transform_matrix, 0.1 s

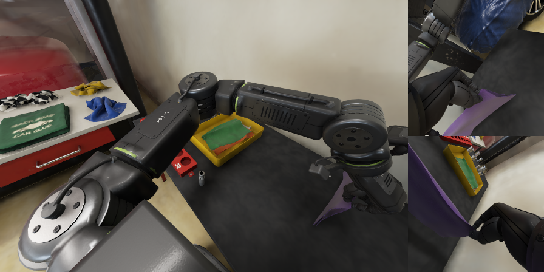R 623 -209 208, 33 -9 -94, 27 96 0, 0, tips 13 33 104, 14 46 105, 6 38 54, -8 35 49, -19 35 44. L 406 -150 207, 25 -7 -97, 26 97 0, 0, tips 11 -34 104, 14 -45 105, 6 -38 55, -8 -35 48, -18 -34 44. Base. Head 36 44. Camera 120 44 522, 58 43 -69, 59 -81 0
right matrix: -0.905 0.267 0.330 0.623 0.251 0.964 -0.092 -0.209 -0.342 0.000 -0.940 0.208; gripper: 0.000; thumb: 0.013 0.033 0.104; index: 0.014 0.046 0.105; middle: 0.006 0.038 0.054; ring: -0.008 0.035 0.049; little: -0.019 0.035 0.044
left matrix: -0.933 0.259 0.249 0.406 0.250 0.966 -0.066 -0.150 -0.258 0.001 -0.966 0.207; gripper: 0.000; thumb: 0.011 -0.034 0.104; index: 0.014 -0.045 0.105; middle: 0.006 -0.038 0.055; ring: -0.008 -0.035 0.048; little: -0.018 -0.034 0.044
base: 0.000 0.000 0.000
head: 0.631 0.762

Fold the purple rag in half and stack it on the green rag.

right matrix: -0.906 0.268 0.329 0.623 0.251 0.964 -0.092 -0.208 -0.342 0.000 -0.940 0.208; thumb: 0.013 0.038 0.103; index: 0.015 0.041 0.104; ring: -0.009 0.035 0.048; little: -0.018 0.035 0.044
left matrix: -0.933 0.259 0.249 0.406 0.250 0.966 -0.067 -0.150 -0.257 0.000 -0.966 0.207; thumb: 0.014 -0.040 0.102; index: 0.015 -0.040 0.103
base: 0.012 0.045 0.002
